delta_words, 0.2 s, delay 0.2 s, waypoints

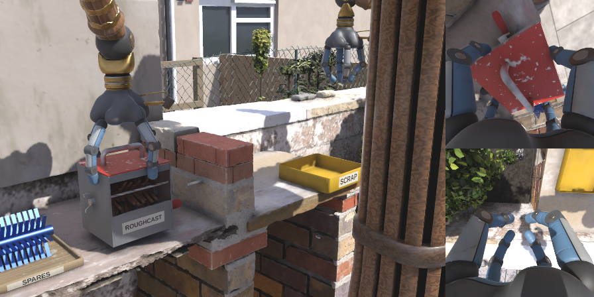R 433 195 1737, 0 100 0, -100 0 4, 40, tips 0 -30 178, 30 0 179, 0 30 178, -30 0 179. L -230 317 1049, 1 100 -1, 84 -1 -54, 147, tips 0 84 179, 88 0 180, 0 -83 179, -91 1 179. Base. Camera 488, 0 25 97, 100 1 0

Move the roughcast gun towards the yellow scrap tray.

R right 3 down 1 away 1 tipaway 0t500500500i500500500m500500500r500500500 L up 75 away 22 tipleft 1 close 15t500458493i435500488m501564485r567499488 B500500500
